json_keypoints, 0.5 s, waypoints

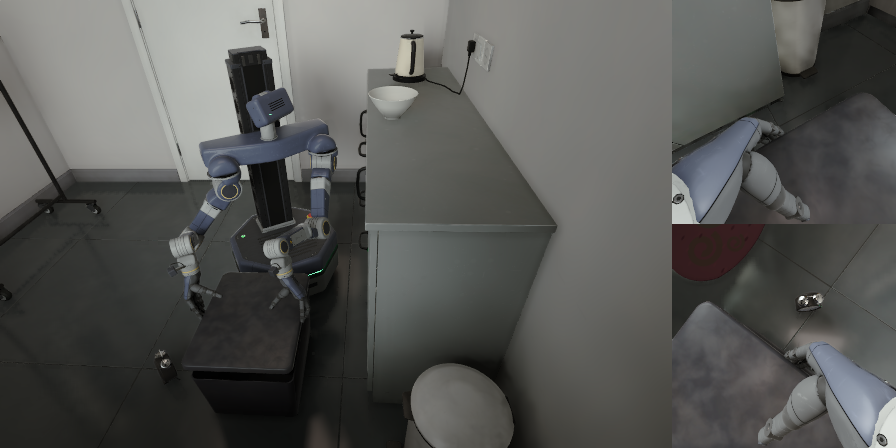R 418 -399 357, 54 54 -64, -15 -69 -71, 96, tips 15 -12 123, 22 108 123, 4 107 125, -12 107 122, -28 104 102. L 562 -157 342, 14 -49 -86, -57 -75 33, 96, tips 15 12 123, 21 -106 124, 4 -106 125, -12 -107 122, -28 -104 102. Camera 1431 -327 1353, -74 32 -59, 42 91 -4
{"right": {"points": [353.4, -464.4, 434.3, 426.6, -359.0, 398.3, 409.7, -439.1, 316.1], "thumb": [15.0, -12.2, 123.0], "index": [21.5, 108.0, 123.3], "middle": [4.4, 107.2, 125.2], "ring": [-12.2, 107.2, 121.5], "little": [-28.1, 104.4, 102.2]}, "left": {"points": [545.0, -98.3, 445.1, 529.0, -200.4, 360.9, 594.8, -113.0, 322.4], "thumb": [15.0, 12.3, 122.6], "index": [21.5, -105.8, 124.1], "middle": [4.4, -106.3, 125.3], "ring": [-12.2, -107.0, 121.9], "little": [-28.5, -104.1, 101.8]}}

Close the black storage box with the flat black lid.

{"right": {"points": [358.1, -456.5, 430.0, 429.6, -350.5, 397.3, 417.0, -423.7, 316.6], "thumb": [14.9, -12.0, 123.1], "index": [21.1, 111.0, 121.2], "middle": [5.0, 76.6, 126.9], "ring": [-12.2, 106.7, 121.7]}, "left": {"points": [541.3, -106.6, 444.4, 525.1, -207.4, 361.3, 587.6, -127.7, 323.0], "thumb": [15.0, 12.7, 123.5], "index": [20.5, -91.8, 127.1], "middle": [3.4, -86.3, 126.3], "ring": [-11.9, -105.8, 122.3]}}
